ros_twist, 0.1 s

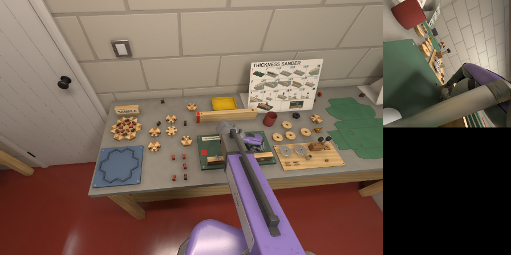R 559 20 46, -25 -55 -80, 38 -81 44, 0, tips 15 34 121, 16 63 122, 7 32 74, -8 29 68, -17 31 59. Base. Camera 26 196 829, 57 20 -80, 33 -94 0

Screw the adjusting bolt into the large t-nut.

twist: {linear: {x: 0.000, y: 0.000, z: 0.000}, angular: {x: 0.00, y: 0.00, z: 0.00}}
gripper: {position: 0.000}
thumb: {thumb_x: -0.010, thumb_y: -0.042, thumb_z: 0.015}
index: {index_x: -0.008, index_y: 0.046, index_z: 0.016}
middle: {middle_x: 0.000, middle_y: 0.000, middle_z: 0.000}
ring: {ring_x: 0.001, ring_y: -0.013, ring_z: 0.014}
little: {little_x: -0.005, little_y: -0.003, little_z: -0.022}
cmd_vel: {linear: {x: 0.000, y: 0.000}, angular: {z: 0.00}}
